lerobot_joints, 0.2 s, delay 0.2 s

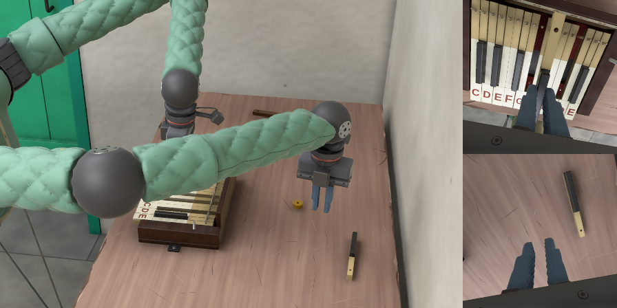R joints 107 22 -109 75 -72 82 -29, 931 -63 142, 0 0 -100, 98 -20 0, 15. L joints 115 36 -108 124 -74 77 83, 595 53 137, -3 1 -100, 0 -100 -1, 10. Torso joints 545. Base. Camera 892 -1284 1024, -11 84 -53, 99 13 1
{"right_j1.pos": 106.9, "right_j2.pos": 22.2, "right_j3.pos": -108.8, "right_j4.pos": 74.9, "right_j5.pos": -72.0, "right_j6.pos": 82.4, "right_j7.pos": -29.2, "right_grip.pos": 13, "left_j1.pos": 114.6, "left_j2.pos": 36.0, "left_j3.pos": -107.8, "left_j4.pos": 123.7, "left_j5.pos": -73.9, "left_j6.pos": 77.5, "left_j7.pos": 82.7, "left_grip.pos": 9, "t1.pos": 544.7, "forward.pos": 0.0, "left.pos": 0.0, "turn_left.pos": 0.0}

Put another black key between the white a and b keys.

{"right_j1.pos": 105.6, "right_j2.pos": 20.5, "right_j3.pos": -107.9, "right_j4.pos": 69.5, "right_j5.pos": -72.4, "right_j6.pos": 83.4, "right_j7.pos": -39.1, "right_grip.pos": 13, "left_j1.pos": 113.2, "left_j2.pos": 34.4, "left_j3.pos": -108.6, "left_j4.pos": 123.5, "left_j5.pos": -75.6, "left_j6.pos": 75.9, "left_j7.pos": 83.4, "left_grip.pos": 0, "t1.pos": 544.3, "forward.pos": 0.0, "left.pos": -0.1, "turn_left.pos": 0.0}
